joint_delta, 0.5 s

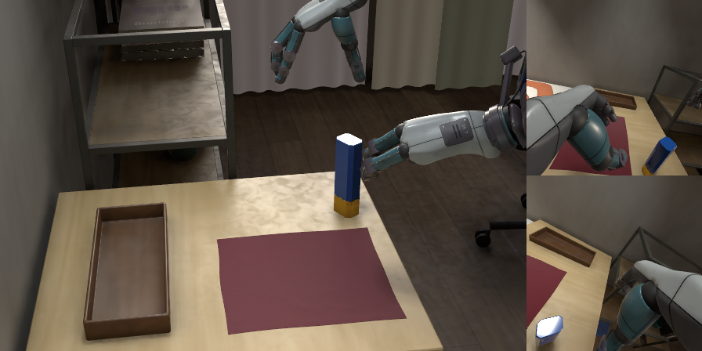R joints 109 31 -107 123 48 -80 100, 601 20 237, 0 0 -100, 100 0 0, 119, tips 21 -14 152, 30 130 154, 6 130 155. L joints -6 16 19 142 37 -66 44, 484 267 195, 38 -60 -70, -88 -46 -9, 59, tips 21 -19 153, 30 -98 154, 6 -100 154. Torso joints 533. Camera 615 1312 757, 6 -87 -49, -100 -6 -2

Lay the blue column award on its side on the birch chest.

R500500500499500500499500 L406424373445381762634505t500503500i500498501m500499501
